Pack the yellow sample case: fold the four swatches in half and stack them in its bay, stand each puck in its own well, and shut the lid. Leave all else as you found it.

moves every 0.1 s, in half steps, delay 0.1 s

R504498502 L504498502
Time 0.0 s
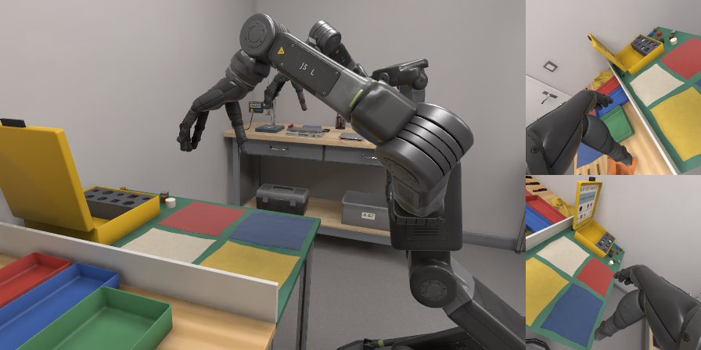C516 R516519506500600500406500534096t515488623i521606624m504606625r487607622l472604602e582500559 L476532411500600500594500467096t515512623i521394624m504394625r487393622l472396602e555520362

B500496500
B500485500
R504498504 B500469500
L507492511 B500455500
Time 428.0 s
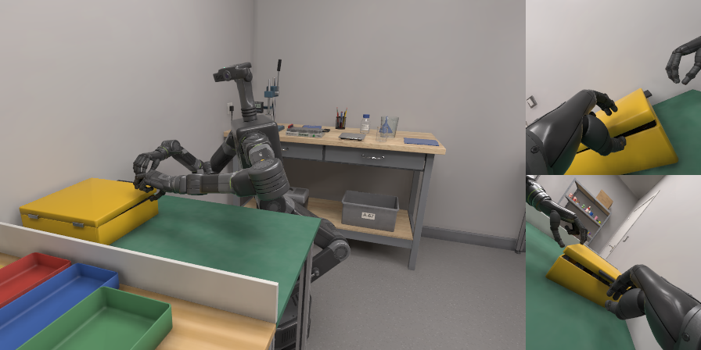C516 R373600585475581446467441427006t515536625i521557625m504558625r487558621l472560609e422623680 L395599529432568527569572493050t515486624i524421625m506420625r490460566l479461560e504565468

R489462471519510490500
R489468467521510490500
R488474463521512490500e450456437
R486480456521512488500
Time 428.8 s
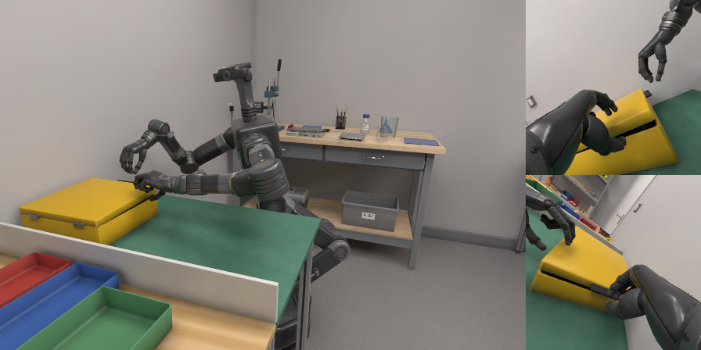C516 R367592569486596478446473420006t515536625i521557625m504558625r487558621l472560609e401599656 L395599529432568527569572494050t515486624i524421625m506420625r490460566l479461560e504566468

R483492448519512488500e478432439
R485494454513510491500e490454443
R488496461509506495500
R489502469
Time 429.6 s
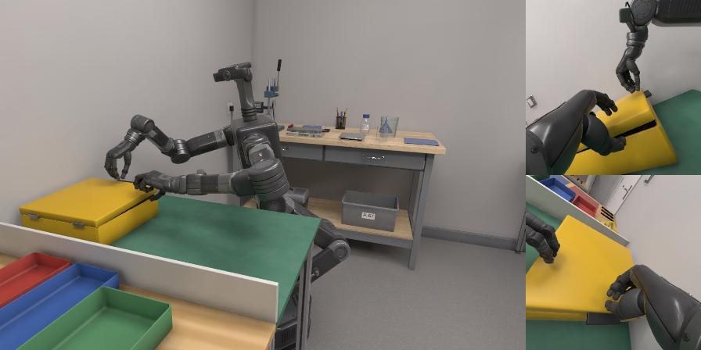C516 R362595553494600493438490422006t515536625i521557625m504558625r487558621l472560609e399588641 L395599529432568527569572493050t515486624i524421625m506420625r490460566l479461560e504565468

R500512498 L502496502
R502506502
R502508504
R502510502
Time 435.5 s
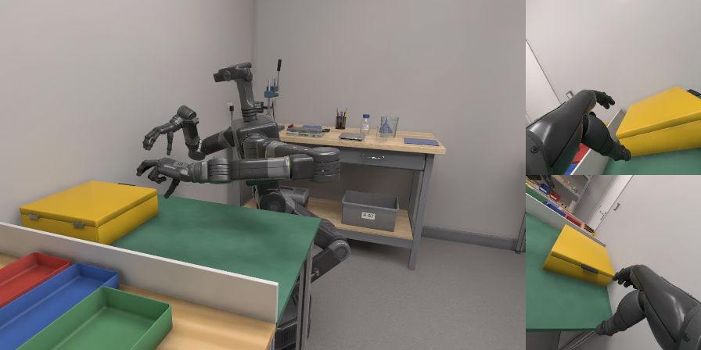C516 R384579609475593472439463430090t514494624i521599626m504600626r487600622l472599605e411597697 L416579492429568517570572503090t515506624i524400625m507401625r490460566l479461560e544559484

hold
L500498502
hold
hold
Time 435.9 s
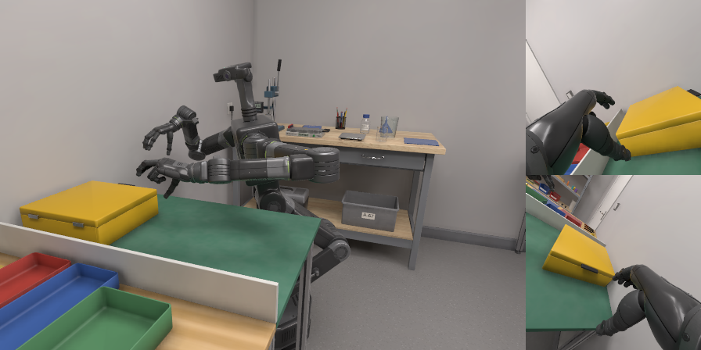C516 R384579609475593472439463430090t514494624i521599626m504600626r487600622l472599605e411597697 L416579492429568517570572503090t515506624i524400625m507401625r490460566l479461560e544559484

hold
hold
hold
hold
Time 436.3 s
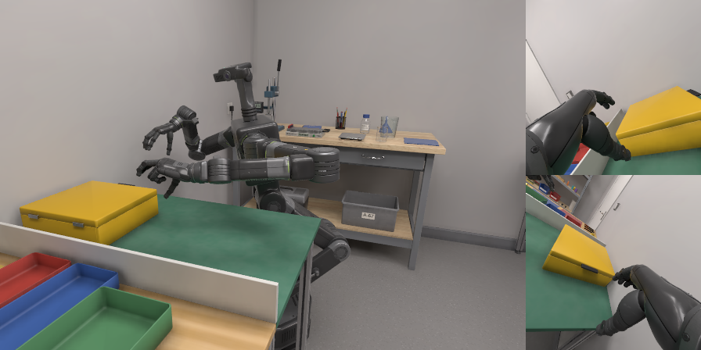C516 R384579609475593472439463430090t514494624i521599626m504600626r487600622l472599605e411597697 L416579492429568517570572503090t515506624i524400625m507401625r490460566l479461560e544559484

hold
hold
hold
hold
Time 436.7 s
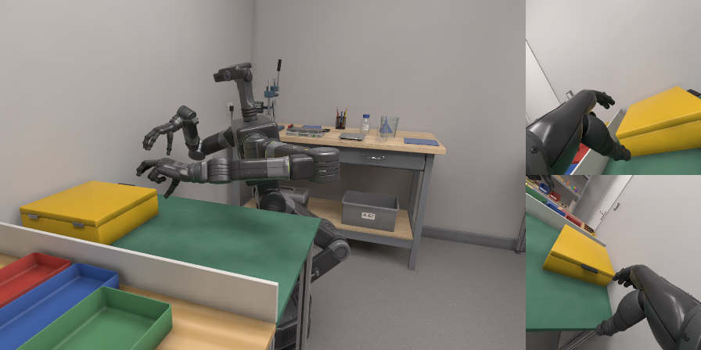C516 R384579609475593472439463430090t514494624i521599626m504600626r487600622l472599605e411597697 L416579492429568517570572503090t515506624i524400625m507401625r490460566l479461560e544559484

done
